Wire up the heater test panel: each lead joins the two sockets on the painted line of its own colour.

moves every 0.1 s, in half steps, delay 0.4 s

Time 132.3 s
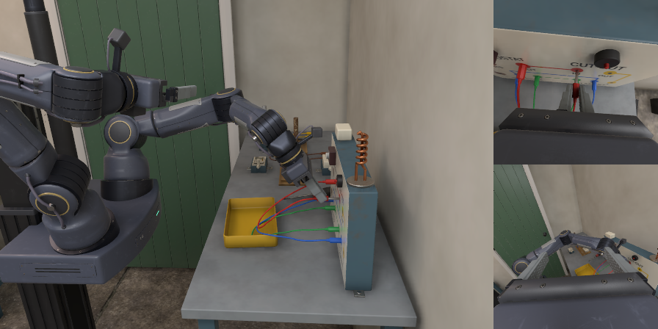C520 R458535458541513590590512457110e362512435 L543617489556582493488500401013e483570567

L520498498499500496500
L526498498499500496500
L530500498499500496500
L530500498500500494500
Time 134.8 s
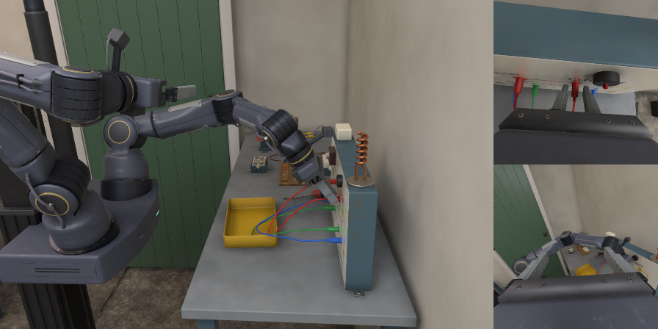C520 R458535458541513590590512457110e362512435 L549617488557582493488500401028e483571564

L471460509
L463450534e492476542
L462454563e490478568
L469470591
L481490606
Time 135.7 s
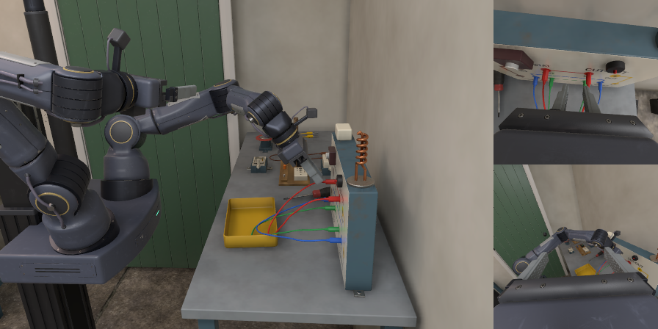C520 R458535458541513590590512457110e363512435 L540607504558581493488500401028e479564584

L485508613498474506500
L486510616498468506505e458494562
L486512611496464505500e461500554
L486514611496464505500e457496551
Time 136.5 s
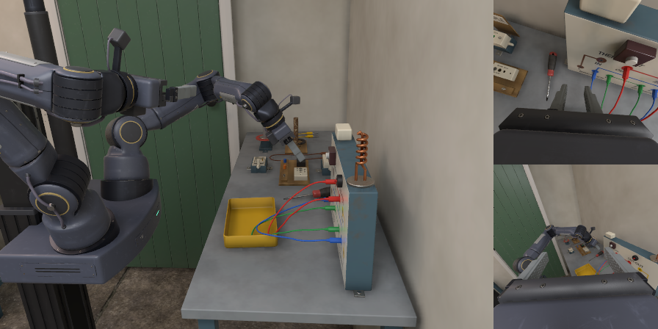C520 R458535458541513590590512457110e363512435 L535610552554584506517497401033e461562616

L484512611498464506500e459498533
L483512612498464506504e461500529
L482512608498466506500e464502526
L482512608496466505500e467502523
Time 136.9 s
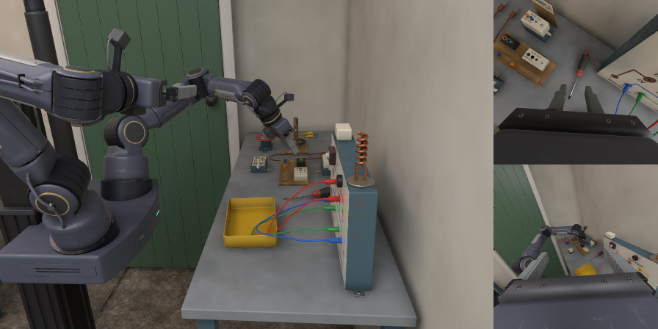C520 R458535459541513590590512457110e363512435 L531613577547587518542495410036e451562626

L483512612496464505500e467504523
L483512612498464506503e473506518
L483512612498464506500e478506514
L482512610498464506500e481508513
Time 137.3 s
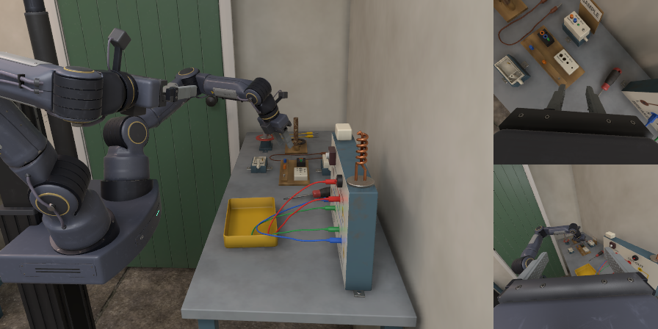C520 R458535459541513590590512457110e363512435 L528616601537589527565496424040e442562632

L481514607496464505500e488512511
L481518606496466505500e493514508
L484526604499472504500e495520509
L485534600499482502503e494526511
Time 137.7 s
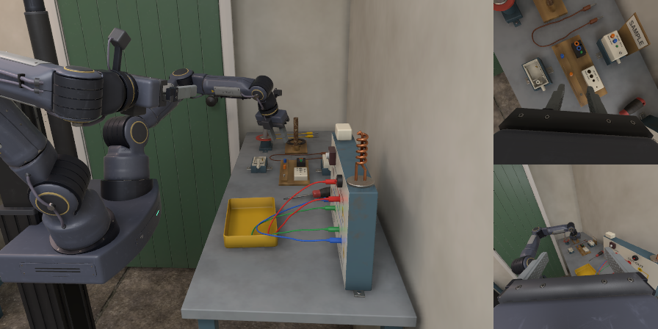C520 R458535459541513590590512457110e363512435 L525619626525591533583497445043e437563635

L487544595500490500500e492532512
L486552590e494536513
L488554585e496540511
L489550576
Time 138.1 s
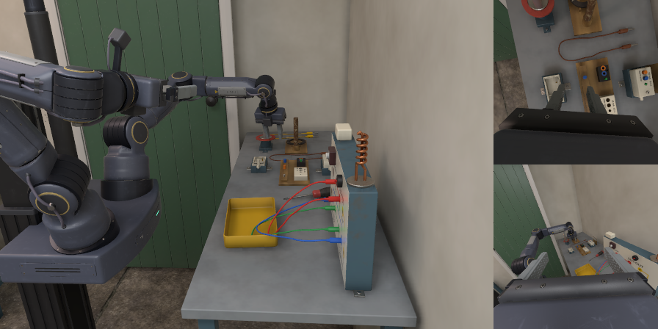C520 R458535459541513590590512457110e363512435 L521624649513593535594500466043e435568638

L491538558
L493524538502500501500
L497510516
hold
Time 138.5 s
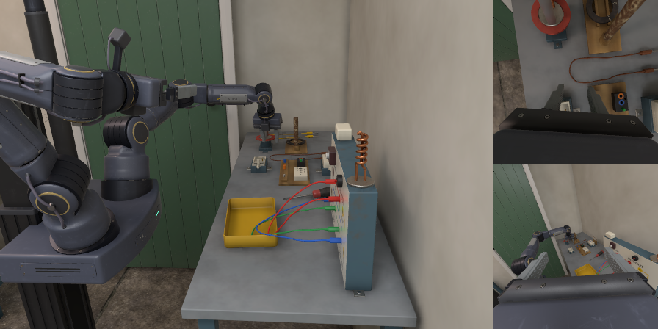C520 R458535459541513590590512457110e363513435 L519636669512593535595500468046e434576640

hold
hold
hold
hold
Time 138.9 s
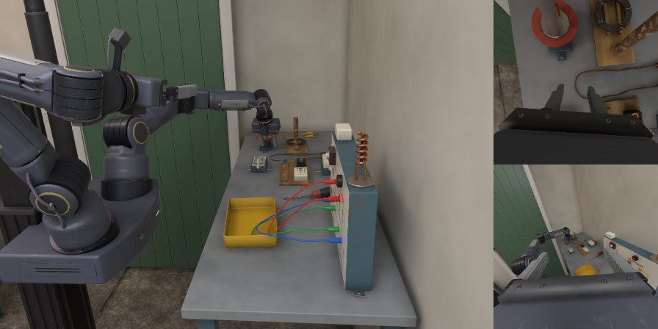C520 R458535459541513590590512457110e363513435 L518641676512593535595500468046e435579640

L497496495
hold
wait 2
L500516500500500500492
L501538503500500500483
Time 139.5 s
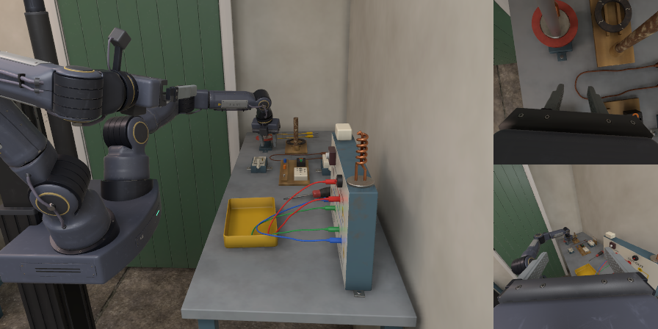C520 R458535459541513590590512457110e363513435 L518641676512593536595500468046e434578640

L503550503
L501548503501500498478
L501540503
L499528502
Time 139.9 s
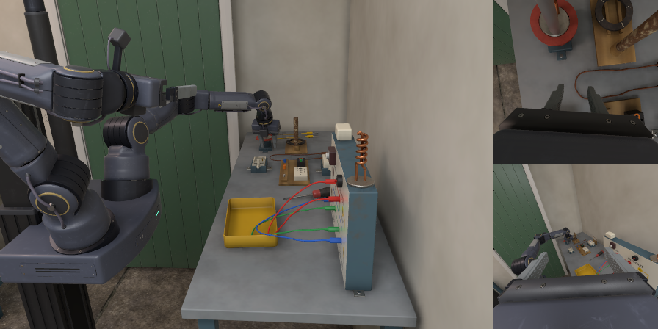C520 R458535459541513590590512457110e363513435 L518645676512593535595500468046e435581640

L500514500
hold
L498500499
L498500499500500500476
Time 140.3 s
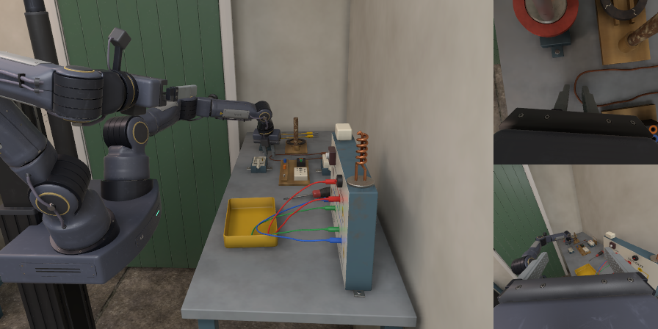C520 R458535459541513590590512457110e363513435 L519655677512593536595500468024e436586640

hold
hold
hold
hold
hold
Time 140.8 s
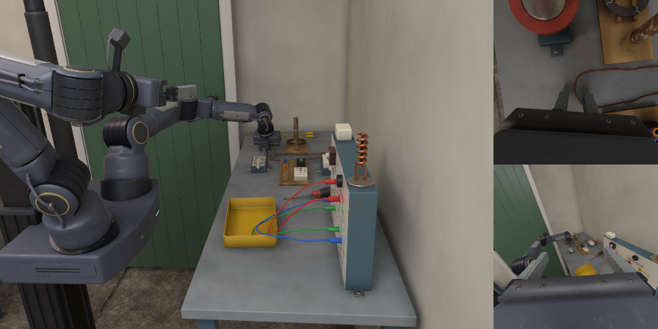C520 R458535459541513590590512457110e363513435 L519655677512593536595500468023e436586640

hold
hold
L498492499
L498482499
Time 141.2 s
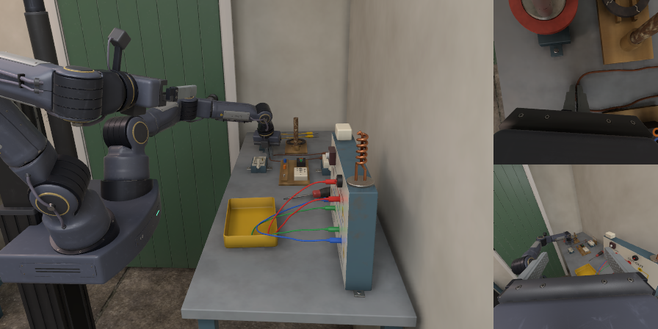C520 R458535459541513590590512457110e363513435 L519655677512593536595500468002e436586640

L501466498
L499456497
L499446496
L499436497
L499426496e501470498
L499416496
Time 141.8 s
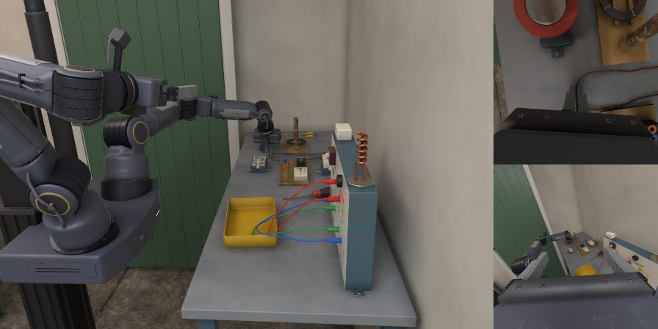C520 R458535459541513590590512457110e363513435 L519650677512593536595500468002e436583640

L499404496
L500398494
L500394494
L500390494500498500500
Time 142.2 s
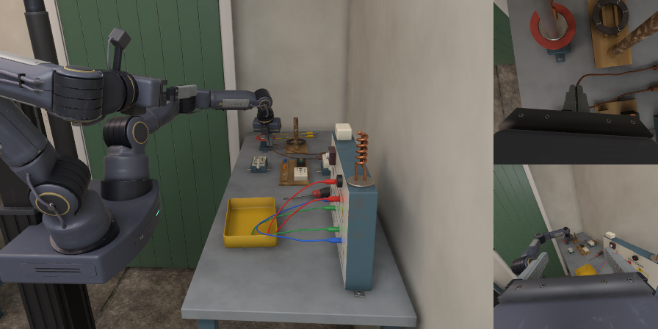C520 R458535459541513590590512457110e363512435 L519636676512593536595500468002e435575639

L499390491502496501500
L498394489504496499500
L497396484505496497500
L497398478505496497500
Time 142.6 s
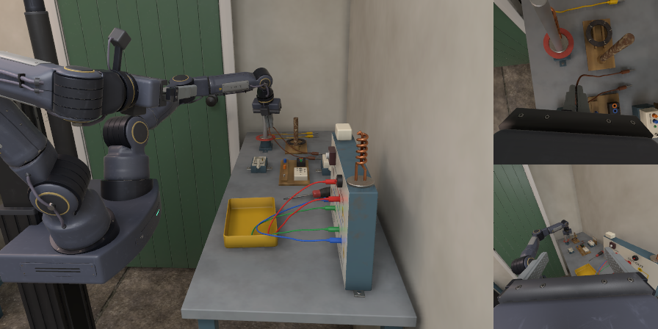C520 R458535459541513590590512457110e363512435 L520614675512593536595500468002e437564636

L500408468504502499500e510466476
L503416461504508499500
L506428451504508499500
L509434442503508497500
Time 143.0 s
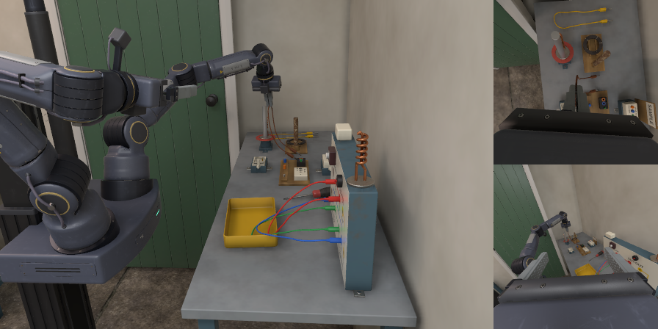C520 R458535459541513590590512457110e363512435 L520591672512592538596500471002e439554630

L514448433503510499500
L519460426503510499500
L525470413503510497500
L525480407503510499500
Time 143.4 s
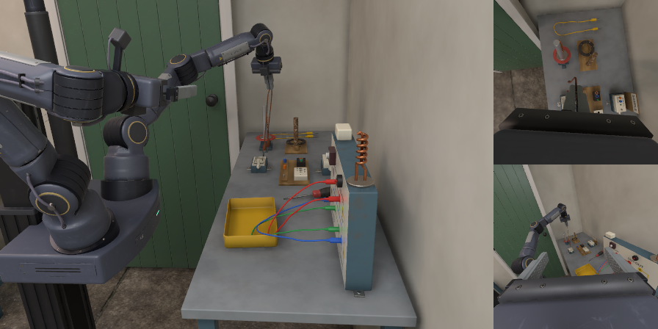C520 R458535459541513590590512457110e363512435 L521574663515590541594500466002e440547626

L528490404504510499500
L531498403504508499500
L533502401503508499500
L533504401503510497500e537508472
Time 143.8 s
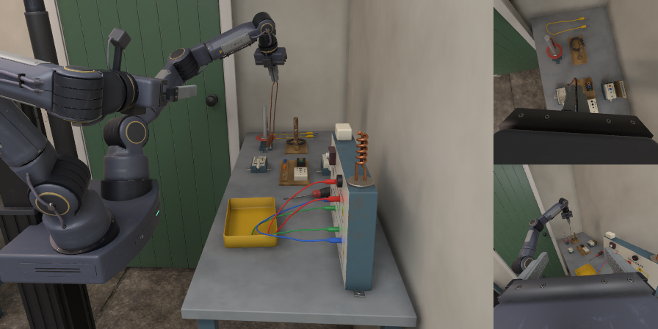C520 R458535459541513590590512457110e363512435 L526566646519589542591500459002e443543621

L533506401503510497500
L533506403503508499500
L528508410500506500500
L526514418
